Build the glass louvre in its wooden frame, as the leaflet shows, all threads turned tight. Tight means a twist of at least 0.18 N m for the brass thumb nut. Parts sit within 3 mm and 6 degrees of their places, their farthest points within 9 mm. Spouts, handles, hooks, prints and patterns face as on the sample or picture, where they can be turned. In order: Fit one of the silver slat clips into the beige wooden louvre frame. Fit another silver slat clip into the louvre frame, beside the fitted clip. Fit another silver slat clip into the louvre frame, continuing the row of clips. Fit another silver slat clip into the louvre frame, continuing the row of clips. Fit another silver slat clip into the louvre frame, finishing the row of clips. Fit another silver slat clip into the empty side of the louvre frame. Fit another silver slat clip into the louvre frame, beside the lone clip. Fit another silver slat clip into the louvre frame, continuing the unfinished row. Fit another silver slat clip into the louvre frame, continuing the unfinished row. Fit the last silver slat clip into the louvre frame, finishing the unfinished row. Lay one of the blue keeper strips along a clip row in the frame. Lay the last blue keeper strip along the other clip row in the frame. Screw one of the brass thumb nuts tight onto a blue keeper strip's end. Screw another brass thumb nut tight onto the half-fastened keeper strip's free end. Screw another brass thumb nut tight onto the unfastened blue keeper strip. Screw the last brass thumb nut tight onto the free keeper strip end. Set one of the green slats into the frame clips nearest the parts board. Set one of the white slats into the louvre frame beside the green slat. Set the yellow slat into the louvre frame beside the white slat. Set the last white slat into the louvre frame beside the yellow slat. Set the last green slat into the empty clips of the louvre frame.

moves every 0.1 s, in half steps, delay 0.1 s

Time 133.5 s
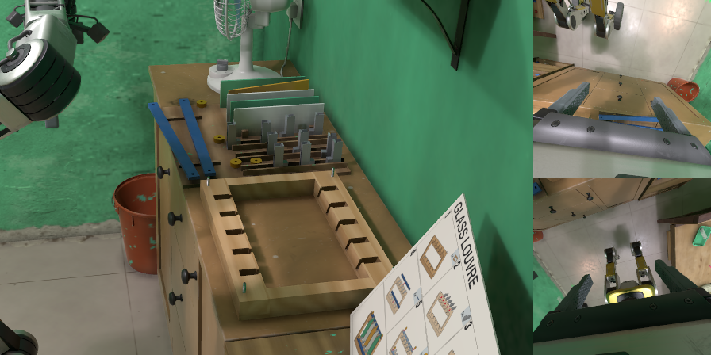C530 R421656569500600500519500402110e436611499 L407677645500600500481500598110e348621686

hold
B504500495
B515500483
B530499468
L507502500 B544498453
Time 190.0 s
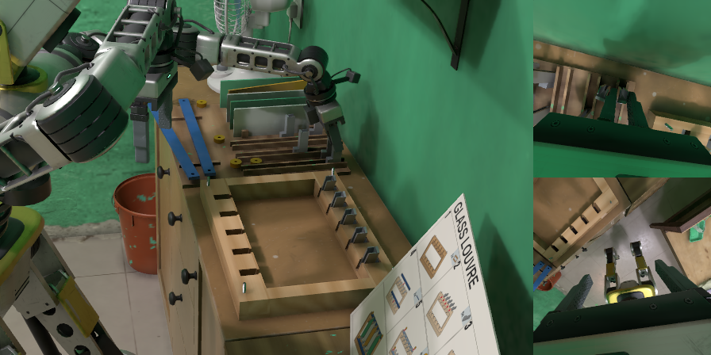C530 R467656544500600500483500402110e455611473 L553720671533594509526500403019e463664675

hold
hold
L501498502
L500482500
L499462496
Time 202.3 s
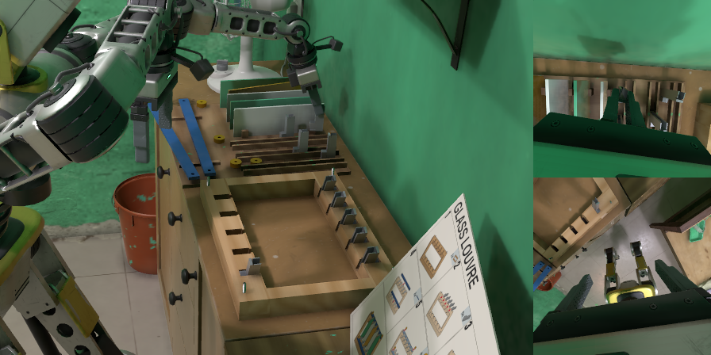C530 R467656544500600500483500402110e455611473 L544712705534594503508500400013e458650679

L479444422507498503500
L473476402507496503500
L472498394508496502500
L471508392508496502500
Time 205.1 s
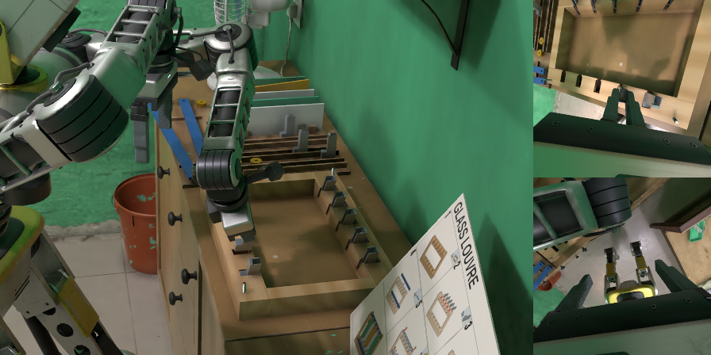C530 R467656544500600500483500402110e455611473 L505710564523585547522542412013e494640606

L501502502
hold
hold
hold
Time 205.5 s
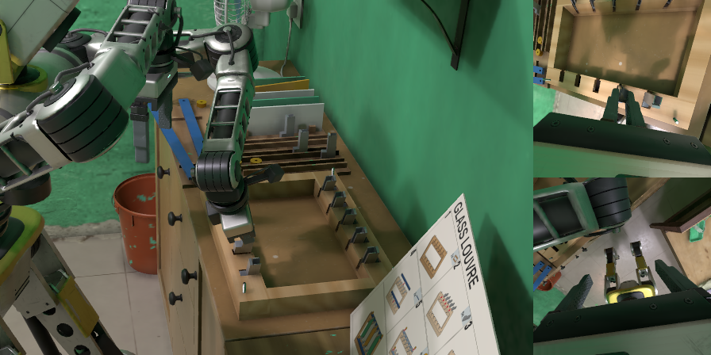C530 R467656544500600500483500402110e455611473 L505711564523585547522542412013e494640606

L500500500
L499504503503500501500
L499508506
L499510506
L499510506
L499510506
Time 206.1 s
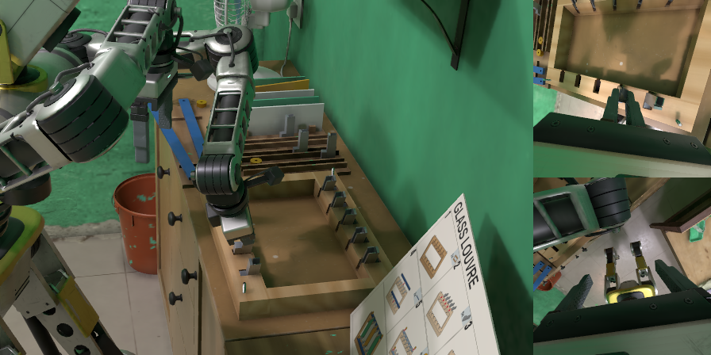C530 R467656544500600500483500402110e455611473 L505712565523585548522543412013e494641606

L499510506
L498510504
L498510504
L499510506
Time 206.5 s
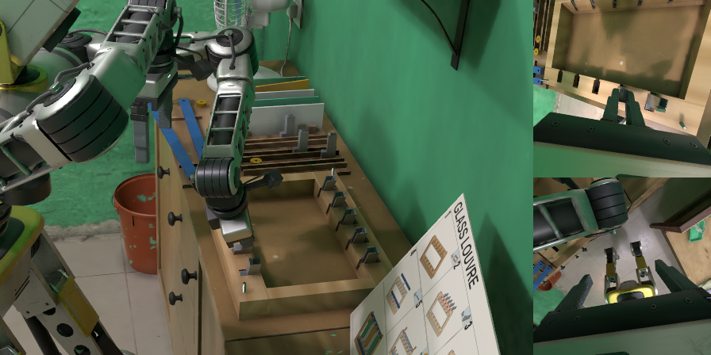C530 R467656544500600500483500402110e455611473 L505714566523585547522543412013e494642607

L499510506
L499510506
L499510506
L501510504
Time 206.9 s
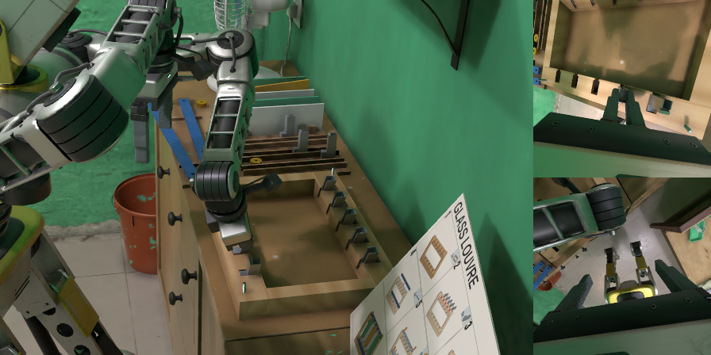C530 R467656544500600500483500402110e455611473 L504717567523585548522543412013e495643607

L501510504
L498510504
L498510504
hold
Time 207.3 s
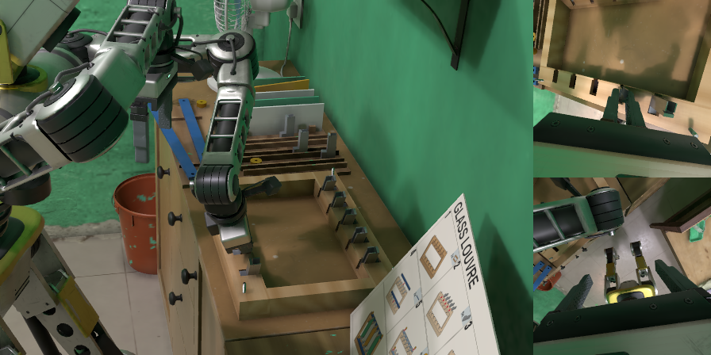C530 R467656544500600500483500402110e455611473 L504719567523585547522543412013e495644608

L500500500500500500500
hold
hold
hold
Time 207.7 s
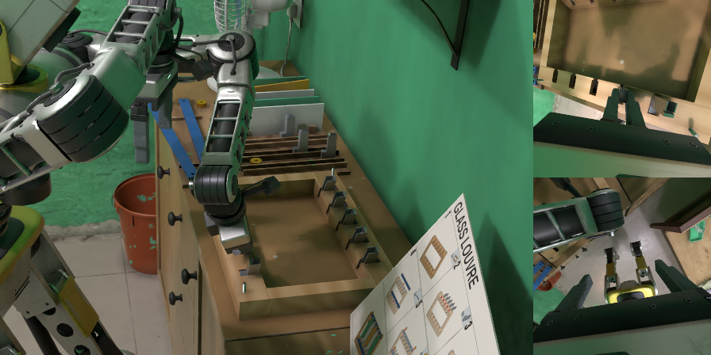C530 R467656544500600500483500402110e455611473 L504719567524585547522543412013e495644608

hold
hold
L500500500501500502510
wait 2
L502492496
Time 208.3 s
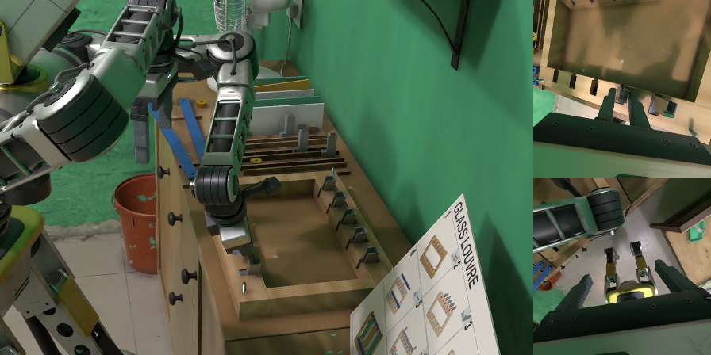C530 R467656544500600500483500402110e455611473 L504719567523585548522543413023e495644608

L502476489
L509452489497502499500
L518430495
L528438527494502499500
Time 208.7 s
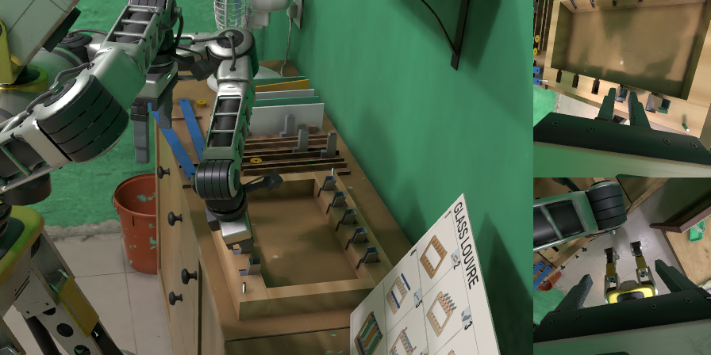C530 R467656543500600500483500402110e455611473 L505713566523585547522543412023e494641608

L536470568492504498509
L540496596489504498500
L540504603489504498500
L539504601489504498500
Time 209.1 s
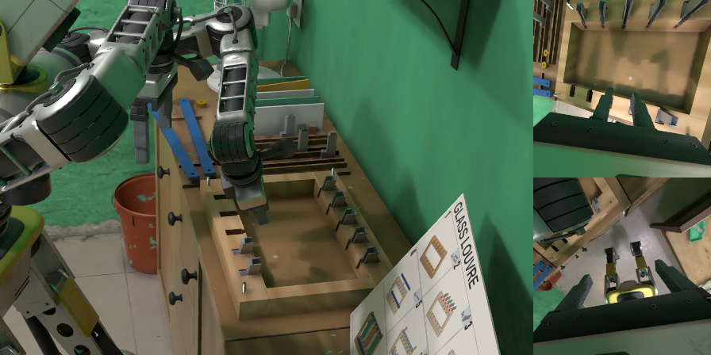C530 R467656544500600500483500402110e455611473 L512706578525587541520537409032e493636624

L537504603490504499500
L537506603490504499500
L539506601489504498500e449506599
L539504601489504498500
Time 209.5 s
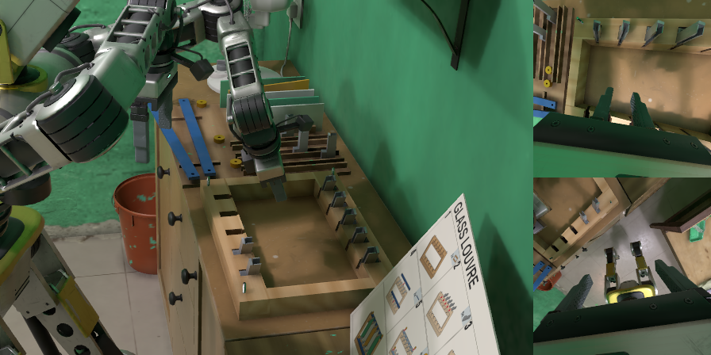C530 R467656544500600500483500402110e455611473 L520706600527590533517530406032e486638648

L536504601489504498500
L537506603489504498500
L539504601489504498500
L539504601492506498500
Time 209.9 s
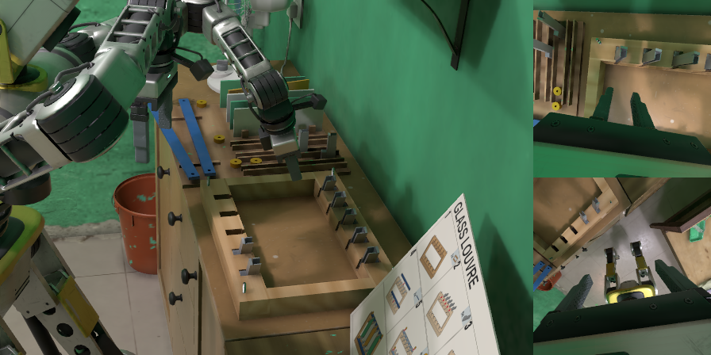C530 R467656544500600500483500402110e455611473 L528708621530592525515521403032e473641666

L539504601492506498500
L539504601489504498500e456514534
L537504603489504498500e460508527
L536504601489504498500
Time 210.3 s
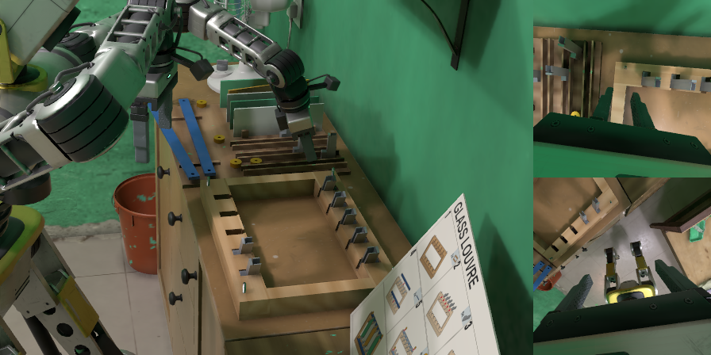C530 R467656544500600500483500401110e455611473 L537708643531594516512513402032e462645676

L538504600489504498500
L538502600491504497500
L536504596491504497500
L531502578492504498500
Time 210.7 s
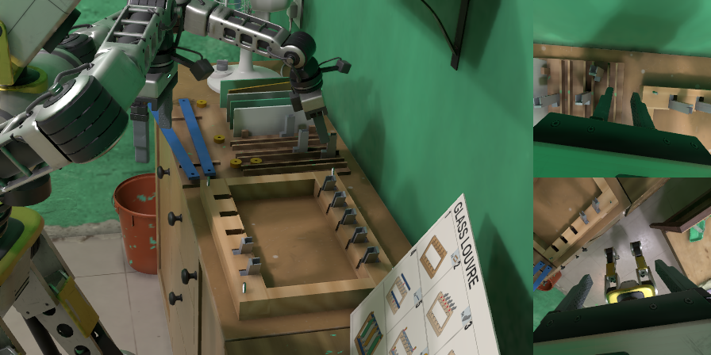C530 R467656544500600500483500402110e455611473 L545709665533594508509505401032e458647679

L522502555494504499500
L514500532
L507500517
hold
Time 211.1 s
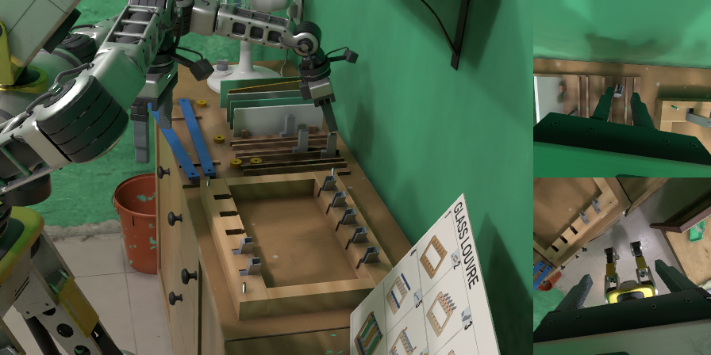C530 R467656544500600500483500402110e455611473 L550710678534594503507500400032e460648678

hold
hold
hold
hold
L501518502
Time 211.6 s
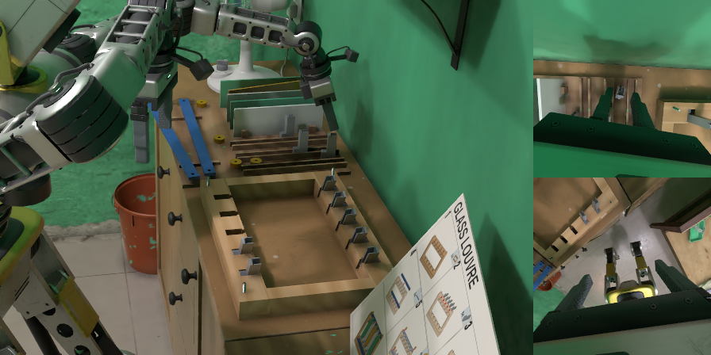C530 R467656544500600500483500402110e455611473 L550710678534594503507501400032e460648678

L501534502
L499544503
L500540500
L500528500
